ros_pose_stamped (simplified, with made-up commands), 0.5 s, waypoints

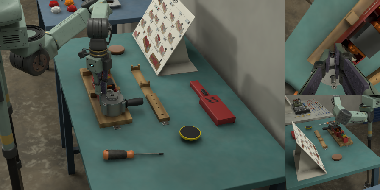R 455 -164 104, 0 0 -100, 75 67 0, 8. Base. Camera 178 -1494 974, 26 79 -55, 95 -30 3
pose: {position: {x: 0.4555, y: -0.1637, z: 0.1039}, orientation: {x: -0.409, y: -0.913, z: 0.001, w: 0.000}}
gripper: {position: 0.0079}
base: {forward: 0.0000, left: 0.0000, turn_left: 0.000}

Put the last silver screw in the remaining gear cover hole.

pose: {position: {x: 0.4596, y: -0.1619, z: 0.1038}, orientation: {x: -0.698, y: -0.716, z: -0.001, w: -0.002}}
gripper: {position: 0.0000}
